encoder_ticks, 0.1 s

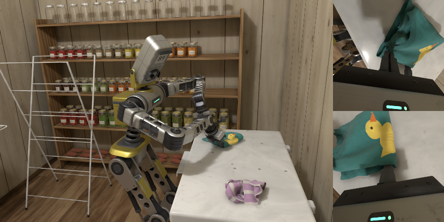R joints 74 22 -87 101 -119 58 -155, 462 65 868, 31 49 -82, 85 -53 0, 0. L joints 95 56 -100 136 -107 76 160, 360 162 902, 27 -9 -96, 94 -20 28, 3. Torso joints 367. Base. Camera 724 -1401 1535, -35 89 -30, 93 36 -4
2887,2297,1063,3198,688,2705,281,0,3132,2685,908,3593,828,2916,3867,3,367,0,0,2048

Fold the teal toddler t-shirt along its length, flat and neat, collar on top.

2886,2296,1061,3195,688,2705,281,0,3123,2698,904,3606,815,2903,3859,4,367,0,0,2048
